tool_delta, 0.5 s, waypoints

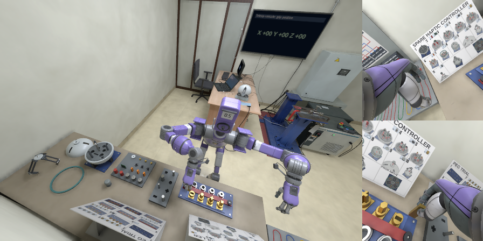R 98 837 378, -1 100 -2, -36 -2 -93, 5, tips 15 37 124, 24 56 125, 7 57 125, -10 42 56. L 569 757 266, 0 100 0, 31 0 95, 50, tips 15 -14 124, 24 -80 125, 6 -79 125, -10 -40 66. Base. Camera 1000, 3 63 78, 100 -6 0

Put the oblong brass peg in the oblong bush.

R526486532500500500495t503520493i497490496m499490495r499501500 L500500500500500500501t500500500m500499500r500500500 B500500500
